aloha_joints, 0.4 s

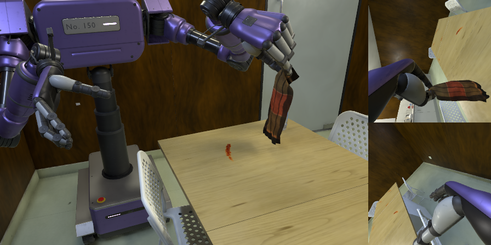R joints 35 15 -35 132 4 -95 125, 761 -66 973, 55 73 -40, 63 -68 -37, 168, tips 26 -19 216, 37 182 218, 7 183 219, -22 184 213, -49 181 180. L joints 62 45 -35 110 13 -104 9, 854 602 1051, 11 65 -75, -99 0 -14, 0, tips 27 -68 216, 28 -96 218, 12 -79 110, -17 -76 98, -39 -73 88. Torso joints 366. Camera 1632 -2 1272, -88 26 -40, 31 95 -6
[1.090, 0.782, -0.607, 1.916, 0.226, -1.811, 0.159, 0.00, 0.027, -0.068, 0.216, 0.028, -0.096, 0.218, 0.012, -0.079, 0.110, -0.017, -0.076, 0.098, -0.039, -0.073, 0.088, 0.618, 0.257, -0.605, 2.301, 0.067, -1.656, 2.176, 1.00, 0.026, -0.019, 0.216, 0.037, 0.182, 0.218, 0.007, 0.183, 0.219, -0.022, 0.184, 0.213, -0.049, 0.181, 0.180, 0.366]

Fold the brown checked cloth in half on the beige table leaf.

[1.079, 0.778, -0.599, 1.919, 0.232, -1.809, 0.167, 0.00, 0.027, -0.077, 0.213, 0.030, -0.087, 0.215, 0.012, -0.079, 0.110, -0.018, -0.076, 0.098, -0.038, -0.073, 0.088, 0.617, 0.259, -0.601, 2.306, 0.069, -1.657, 2.175, 1.00, 0.026, -0.018, 0.216, 0.037, 0.182, 0.218, 0.007, 0.183, 0.219, -0.022, 0.184, 0.213, -0.049, 0.181, 0.180, 0.366]
